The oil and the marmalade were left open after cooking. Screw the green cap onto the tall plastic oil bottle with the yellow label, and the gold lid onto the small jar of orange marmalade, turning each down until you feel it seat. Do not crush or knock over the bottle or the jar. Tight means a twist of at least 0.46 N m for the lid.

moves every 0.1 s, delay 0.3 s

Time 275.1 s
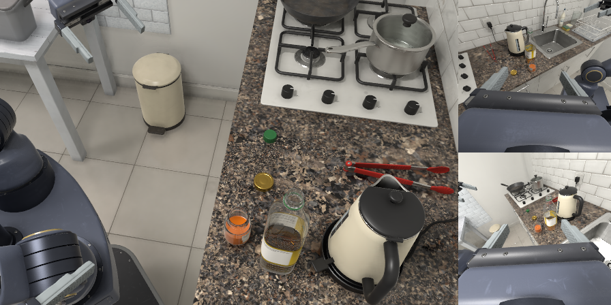C553 R470624289553533578579513441110e371620278 L448625408565542437429505430110e335598420

hold
R507498502496498498500 L505505501500498501500
R517495504490495496460 L512514502501495504500
R530493508483490494460 L521525504503491506500
R540492511477485491460 L529534506504487507500
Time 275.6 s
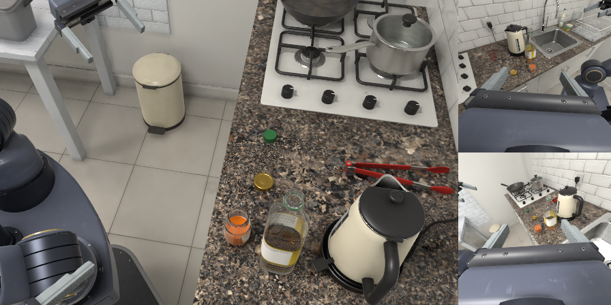C553 R470624289553533578580512441110e371620278 L448625408566542437429505429110e335598420

R547492517473481488466 L534542508505484508500
R550493522472478487500 L535547509506482507500
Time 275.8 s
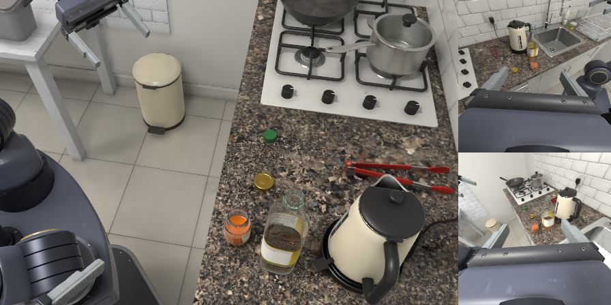C553 R475622290551538577583503444103e375618276 L451629408567546441433503426110e337598421

R550495527473476486500 L534549508506481504500
R548497531474474486500 L534550507506480501500
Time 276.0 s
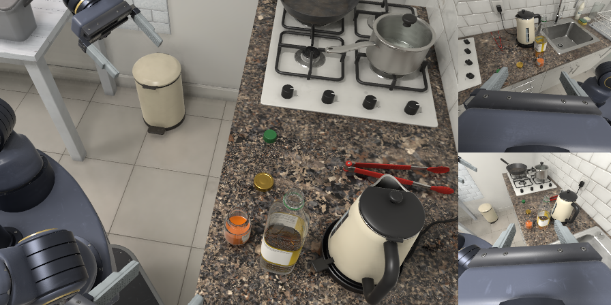C553 R485621293544549575589486457074e384614273 L458637410570551450441501419110e341597422

R537499527480478489500 L527539504504484499500
R524500521487485492500 L517525499502489497500
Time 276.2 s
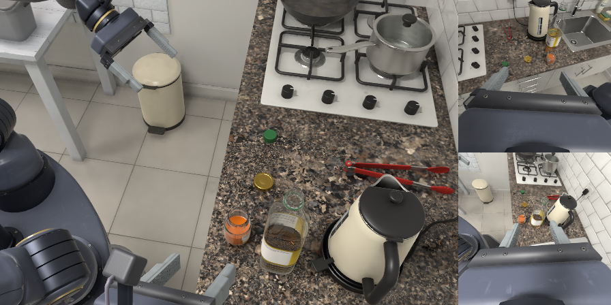C553 R496619299537560571593469478062e397608271 L466648412573557462453502412110e347595423

R514501515492490494500e520496505 L511515496501493495500
R510501512493491495500 L509513495501494495500
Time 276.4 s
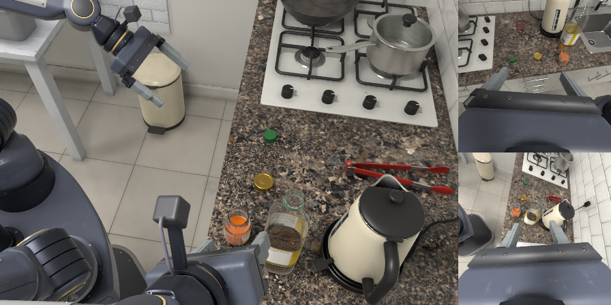C553 R506619306530569566590457503062e411603273 L473659414577559475466505406110e354595424

R512501512493490496500 L510514496501494495500
R513501513493490496500 L510515496500495496500
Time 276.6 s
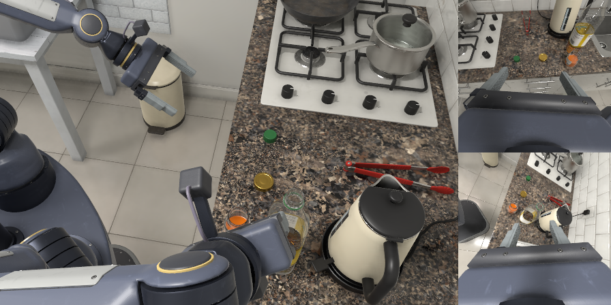C553 R510619310527573563587453516062e419601276 L477663413580557481472507404110e359594424

R514502517493489495500 L508514494499495495500
R514504519492488494500 L506508487497496491500
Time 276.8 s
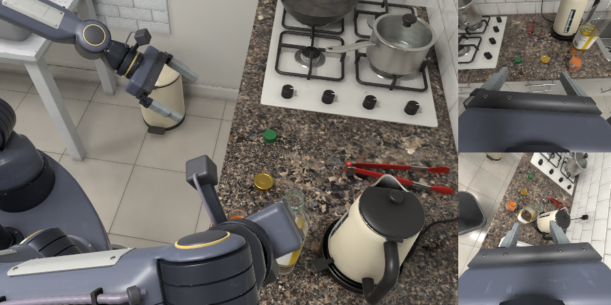C553 R513620313525575561584451525062e422600278 L479666412583554485477509403110e362595426

R514505521491487494500 L506503483494498489500
R515505521491487494500 L506501481493498489500e527522529
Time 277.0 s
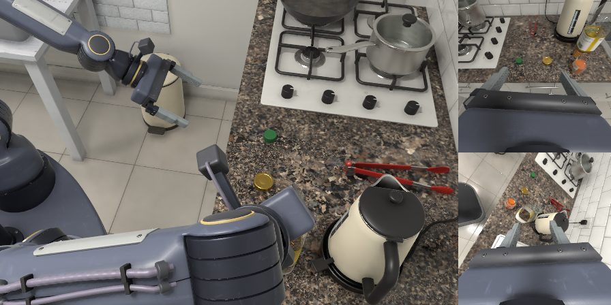C553 R516620316523577559580450534062e427599281 L482670412585552489481510402110e366597431

R517507525490484493500 L505501480493498489500e530522524
R522511535488477491500 L502499479493500489500e528524521
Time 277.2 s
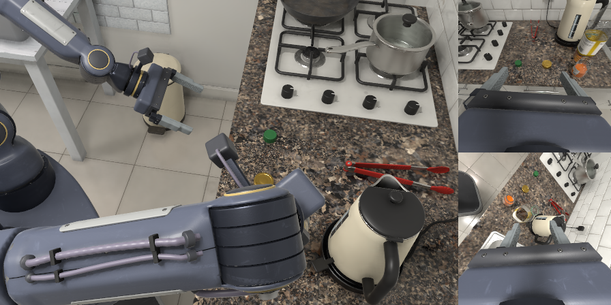C553 R519621321521580557573449545062e431597285 L483672409589545490485509402110e371601440

R524515545486472490500 L500497484494501491500
R523519550485470490500 L499498492496500495500
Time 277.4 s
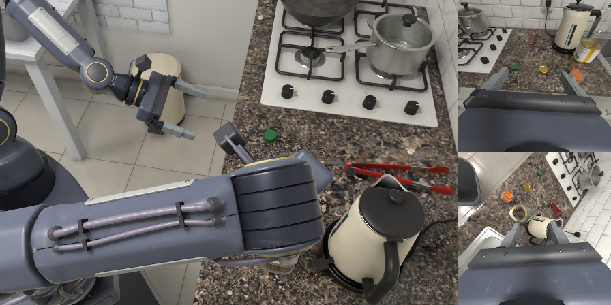C553 R523623326519583553565449556062e435596289 L485672404592537490487505401110e376606447

R520522551486470490500 L498499497499500498500
R516524549488471491500 L498499499
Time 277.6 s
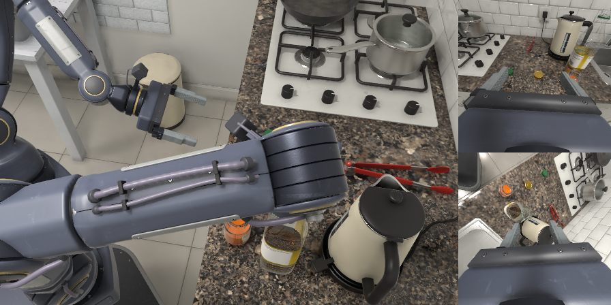C553 R528626335515586548549451572062e441595297 L486672400595529488487501401110e382611452

R512526550488470491500
R510528551489471492500
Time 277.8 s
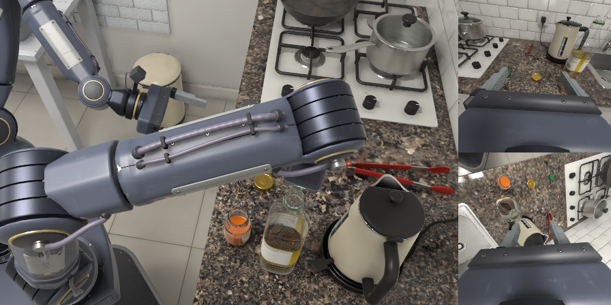C553 R532630347512590542526457586062e449595306 L486672399596526488487500401110e384614454

R507530551490471492500
R504531550491471493500
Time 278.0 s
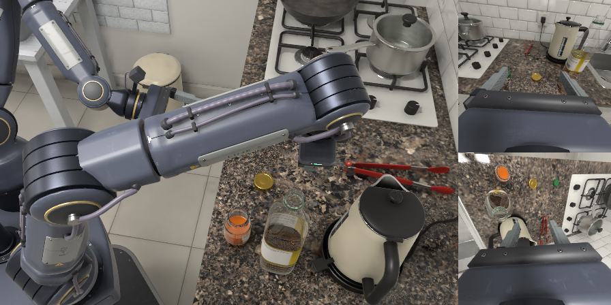C553 R535636357509593536504464593062e455597314 L486672399596526487487500401110e384614454

R501531548491473494500
R499534548492473494500
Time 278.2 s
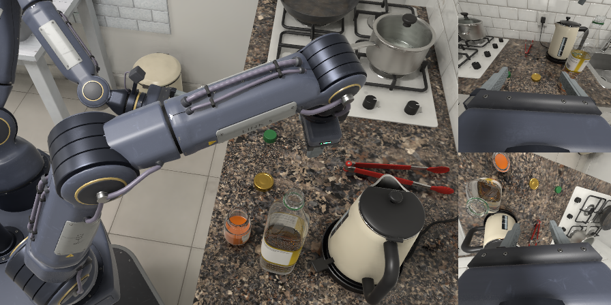C553 R537643369508595530480472594062e459599322 L486672399596526487487500401110e384614454

R497534546493473494500
R493536547493472495500
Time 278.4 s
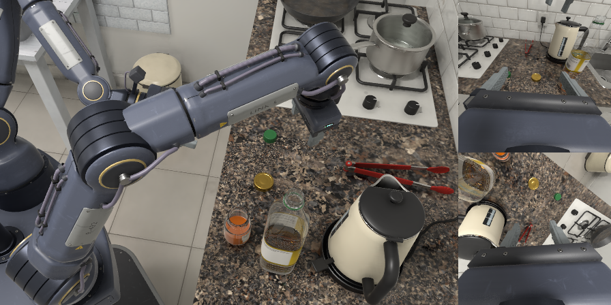C553 R537650380506597525458480589062e463602329 L486672399596526487487500401110e384614454

R491537545493474496500
R489539544493474495500
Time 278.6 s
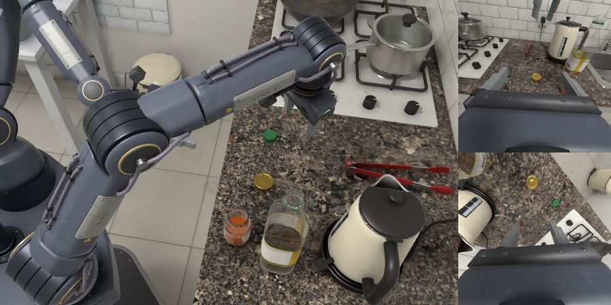C553 R537658391506598520440487579062e466605336 L486672399596526487487500401110e384614454

R487538541493474496500e503520534
R485540541494474497500
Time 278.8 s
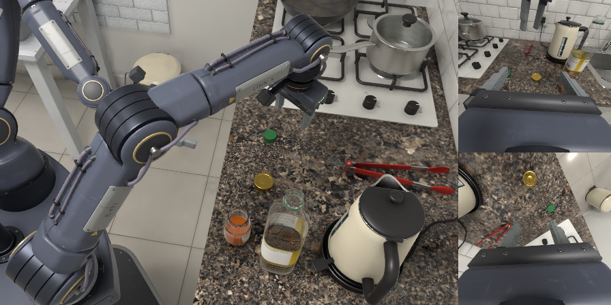C553 R535666401506599516424494565062e468608343 L486672399596526487487500401110e384614454

R489542536494478499500
R496544525494486502500
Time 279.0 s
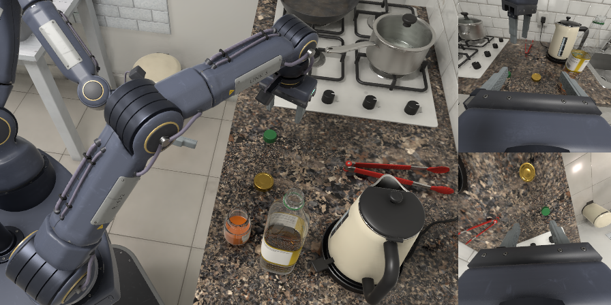C553 R532675411507599512413500549062e469612350 L486672399596526487487500401110e384614454

R503542515494494504500
R505532508496498504500
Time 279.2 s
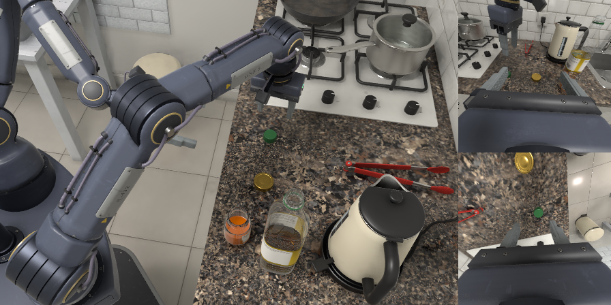C553 R529684419506599509405503531062e469617358 L486672399596526487487500401110e384614454

R503519504498500503500
R501507501
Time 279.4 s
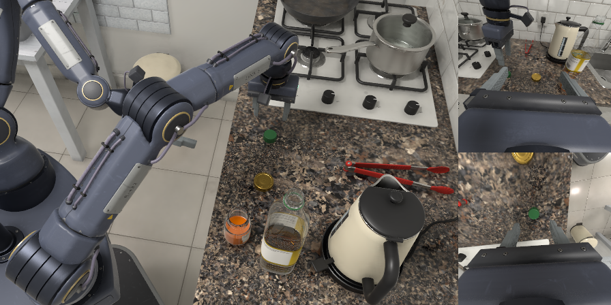C553 R528694424504600503403503523062e471625364 L486672399596526487487500401110e384614454

hold
R499499499500500500500
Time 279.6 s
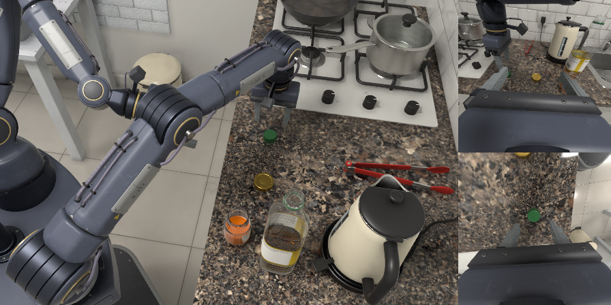C553 R530700426501600500402501522062e474633369 L486672399596526487487500401110e384614454

hold
hold
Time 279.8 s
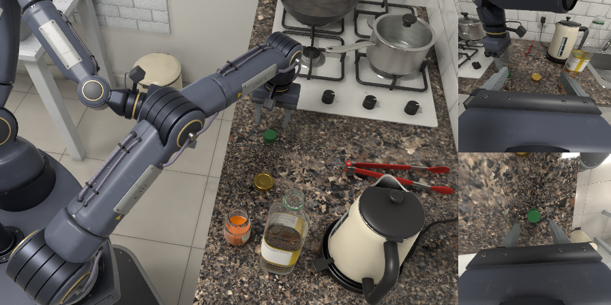C553 R530701426500600500402500522062e475635370 L486672399596526487487500401110e384614454

hold
hold
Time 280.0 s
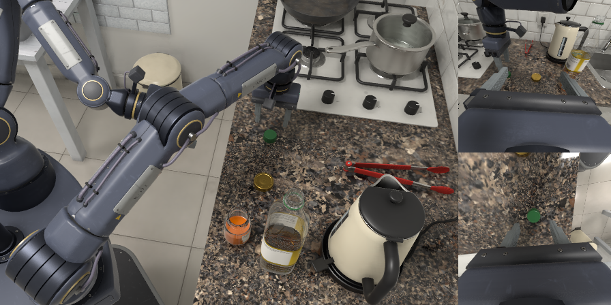C553 R530701426500600500402500522062e475636370 L486672399596526487487500401110e384614454

R499499498 L499499498
R499498498
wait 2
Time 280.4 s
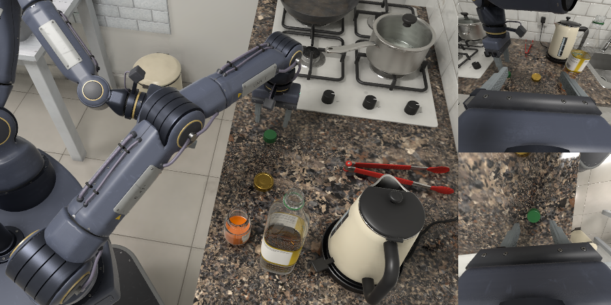C553 R530701426500600500402500522062e475636370 L486672399596526487487500401110e384614454

hold
R499511499
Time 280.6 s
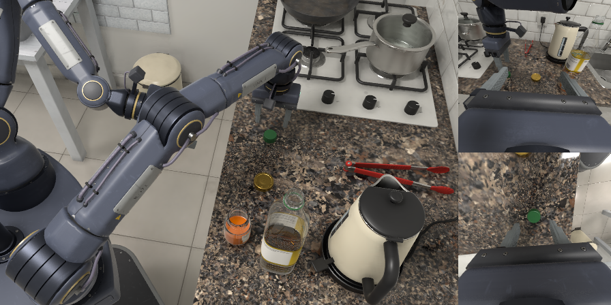C553 R530701426500600500402500522062e475635370 L486672399596526487487500401110e384614454

R499522499
R500528498
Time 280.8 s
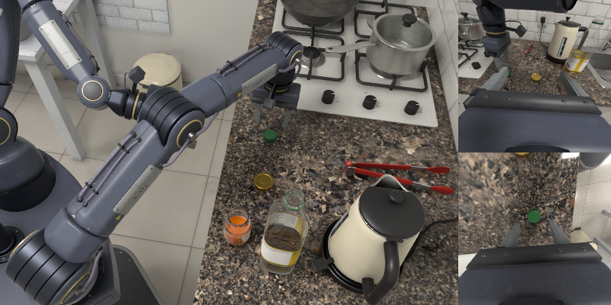C553 R530701426500600500402500522062e475635370 L486672399596526487487500401110e384614454

R500528499 L499499499
R499522499
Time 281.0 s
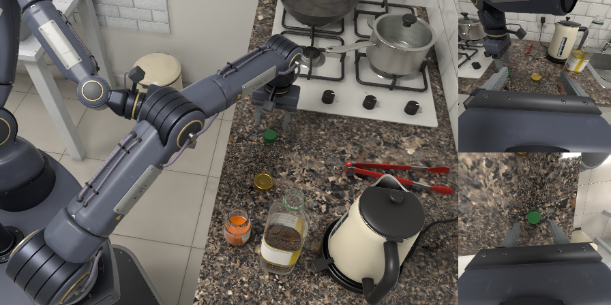C553 R530704426500600500402500522062e475636370 L486672399596526487487500401110e384614454

R499515499
R500507499
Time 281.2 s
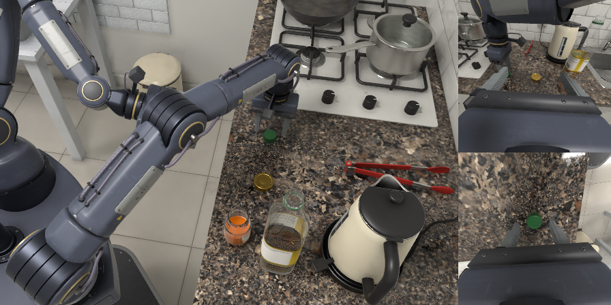C553 R530711426500600500402500522062e476637370 L486672399596526487487500401110e384614454

R499502499
hold
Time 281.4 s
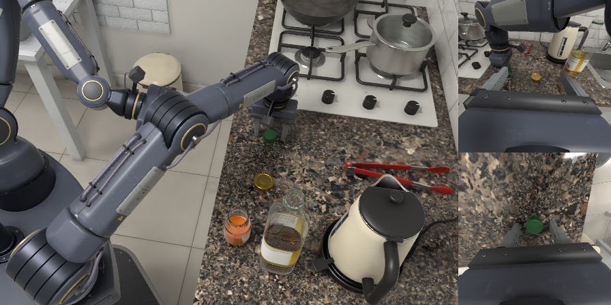C553 R530715426500600500402500522062e476639371 L486671399596526487487500401110e384613454

R499499499500500500460
R499499499500500500460
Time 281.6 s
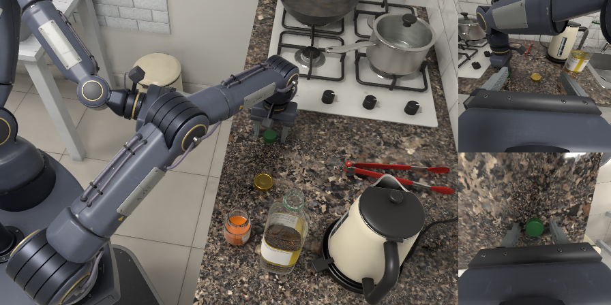C553 R530717426500600500402500522062e477640371 L486671399596526487487500401110e384613454

R499499499500500500460
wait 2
R499499500500500500460
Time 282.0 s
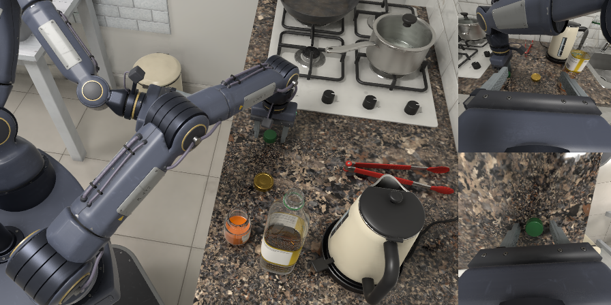C553 R530717426500600500402500522062e477640371 L486671399596526487487500401110e384613454

R499499500500500500462
hold
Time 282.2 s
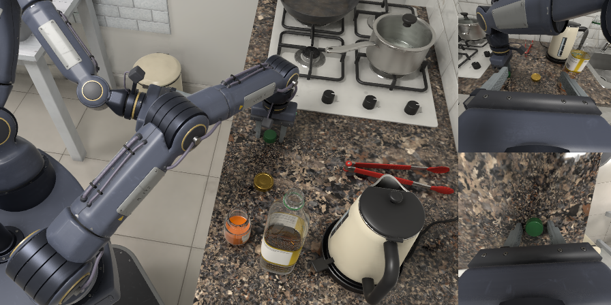C553 R530717426500600500402500522045e477639371 L486671399596526487487500401110e384613454

hold
hold
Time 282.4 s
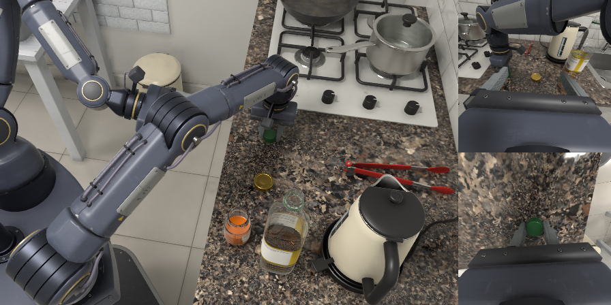C553 R530717426500600500402500522036e477640371 L486671399596526487487500401110e384614454

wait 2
R499488499
R499475498
R499462497501499500500
R499454493500496500500 L499500498
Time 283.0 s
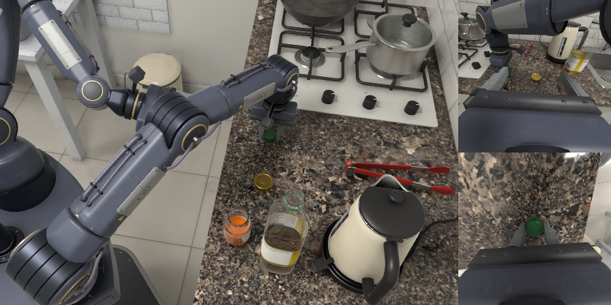C553 R530717426500600500402500522036e477640371 L486671399596526487487500401110e384614454

R498453479500488500500 L501501489
R497455465500481500500 L505503479
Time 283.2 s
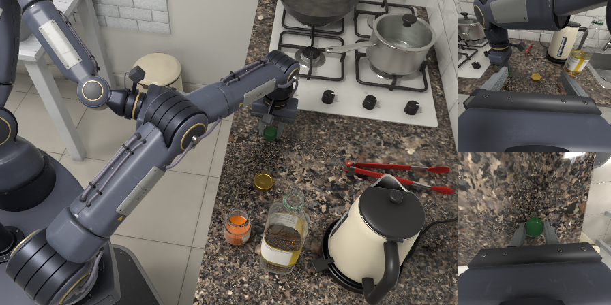C553 R530712426500600500402500522036e476638370 L486671399596526487487500401110e384613454

R496458456500477500500 L509505466500500499500
R496460454499475500500 L511507457500500498500
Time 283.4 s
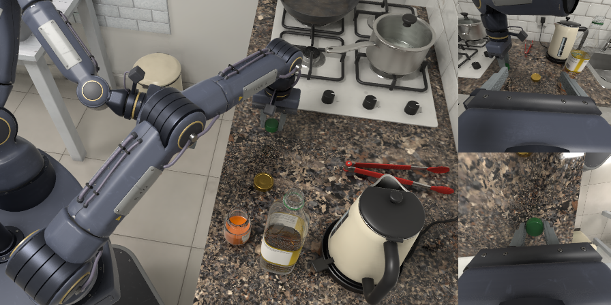C553 R530702425500600500402500519036e475634369 L486672399596526487487500401110e384614454

R496460454499475500500 L513508450
R496461455500475500500 L513508447500500499500
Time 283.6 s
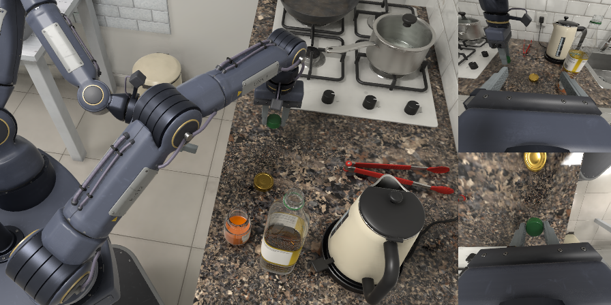C553 R530692418500600501400500505036e474626362 L487672395596526487487500401110e389614452

R495461455500475500500e489479469 L513508446499500498500
R495460455499475500500e489482470 L513509446
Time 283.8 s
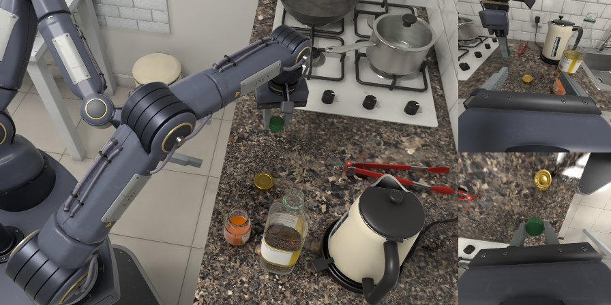C553 R530683408500600500401500486036e472617354 L490674385596525487487500401110e400617449

R495460456499475500500e491485470 L513509446500500499500
R496461456499475500500e491488472 L514508449500500498500
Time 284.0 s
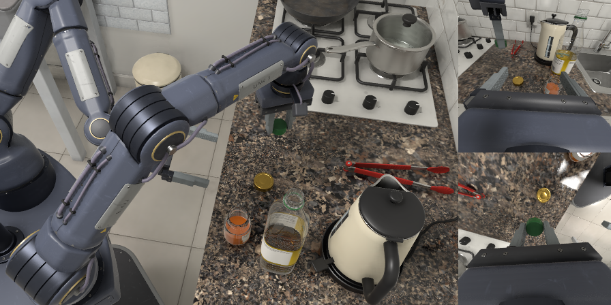C553 R530674398500600501406501467036e471611345 L494676374596524487487500401110e412620442

R496461455500475500500 L520508458
R495461455500474500500 L525506469
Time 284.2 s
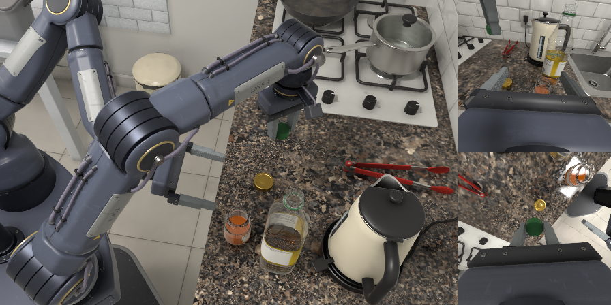C553 R529665388500600500414501449036e468607338 L498678362597523487487500401110e422624433

R495466452499472500500 L524504483
R495473451499471500500 L519501494
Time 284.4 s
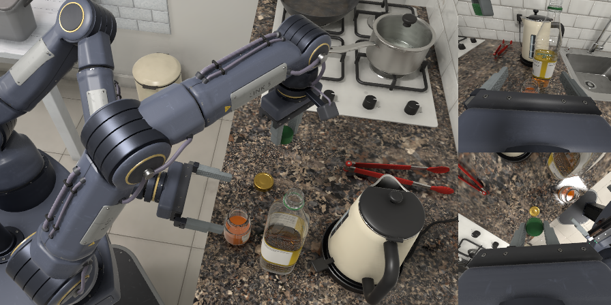C553 R529657378500600500425500434036e466604331 L502680351597522487487500401110e429628424

R494482452500472500500 L510499499
R494490455500475500500
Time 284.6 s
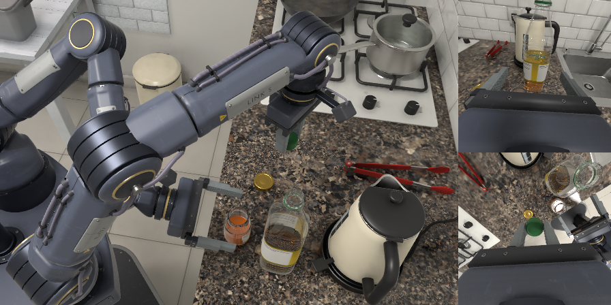C553 R529648367500600501439501420036e464602324 L508682343597521487487500401110e434632417

R495499466499481500500
R497505478499487500500
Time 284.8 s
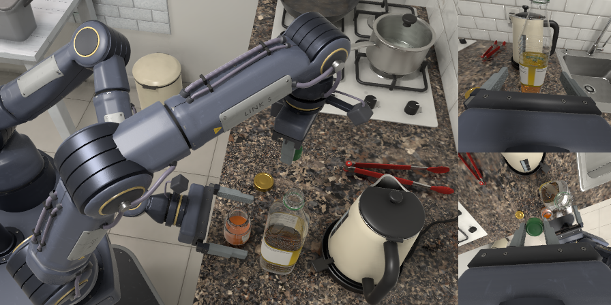C553 R529642356500600500459500409036e462600318 L513683342597521487487500401110e436633415

R498504491500493500500
R499501497 L499499501
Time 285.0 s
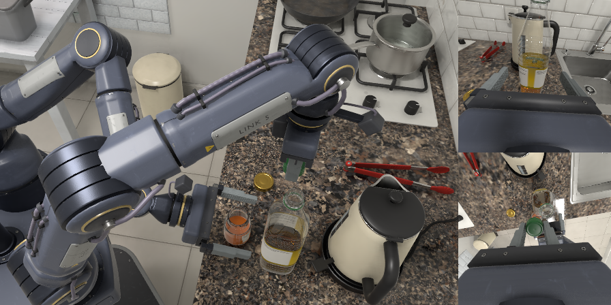C553 R528640346500600501477501403036e459599312 L514683342597521487487500401110e436634415

hold
hold
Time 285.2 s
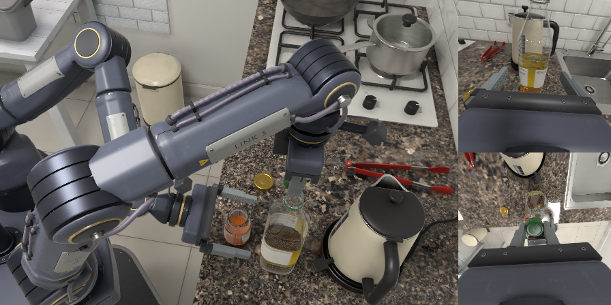C553 R528641341500600500487500401036e458599310 L514683342597521487487500401110e436634415

R498499501
hold
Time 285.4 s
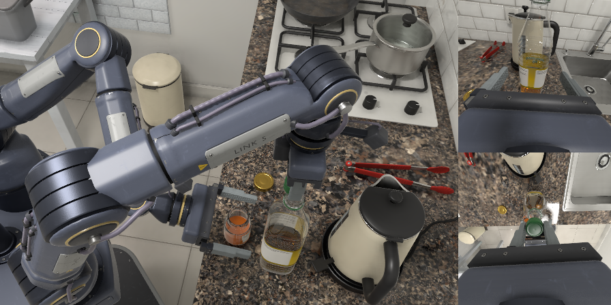C553 R528642340500600500490500401036e458598309 L514683342597521487487500401110e436634415

L498499501
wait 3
L507500499
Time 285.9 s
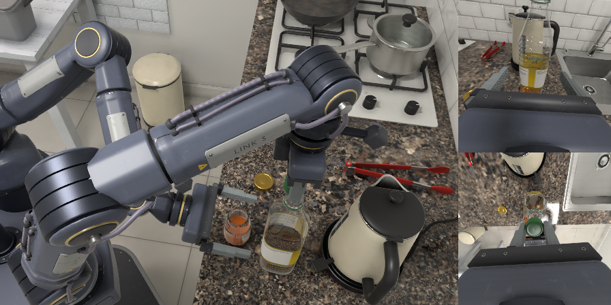C553 R528642340500600500490500401036e458598309 L514683342597521487487500401110e436634416

L517501497
L527502494
L532502493
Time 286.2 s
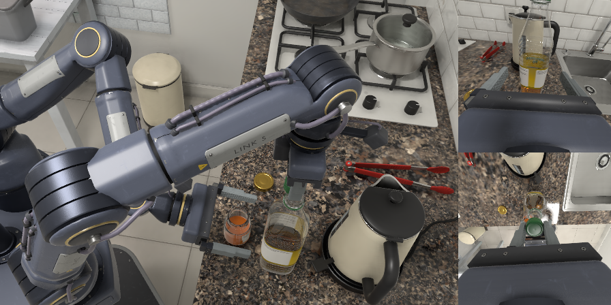C553 R528642340500600500489500401036e458598309 L514683342597521487487500401110e436634416

L530501494
L525501496
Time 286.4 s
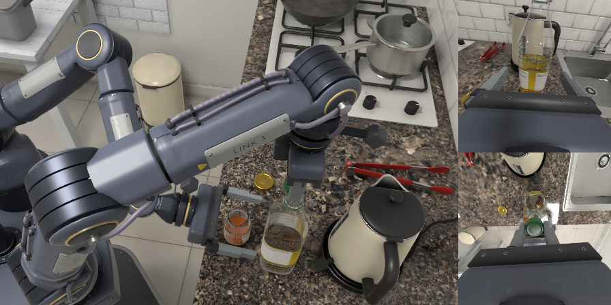C553 R528642340500600500489500401036e458598309 L518683341597521487487500401110e437635415

L518500497
L512499498
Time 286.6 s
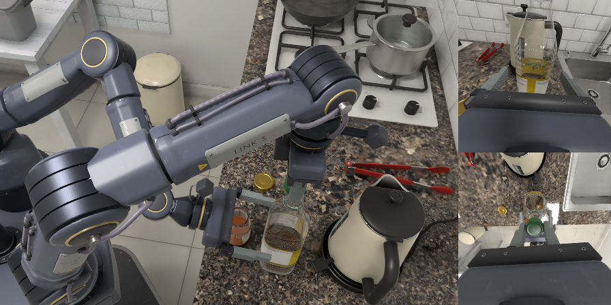C553 R528642340500600500489500401036e458598309 L525684340597521487487500401110e439638412

L505500499
hold
